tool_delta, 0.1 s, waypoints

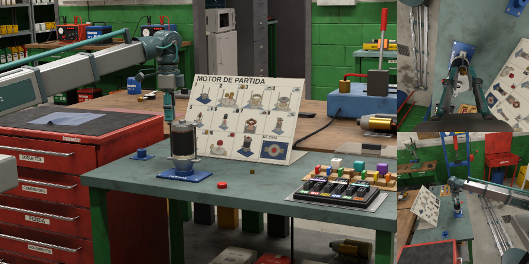R -102 408 2014, 0 100 0, 19 0 98, 21. Base. Camera 1480, -1 22 97, 100 3 0

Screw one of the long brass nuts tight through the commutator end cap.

R501500500500500501479 B500500500
